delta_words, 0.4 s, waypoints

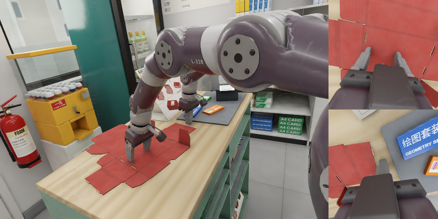R 60 418 861, -10 99 10, 69 0 72, 0. L -154 413 638, -24 94 23, 68 0 73, 69. Base. Camera 432, -5 37 93, 99 14 0

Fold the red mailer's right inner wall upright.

R left 6 down 1 near 9 tipaway 0 L right 1 down 6 near 1 tipaway 0 open 1
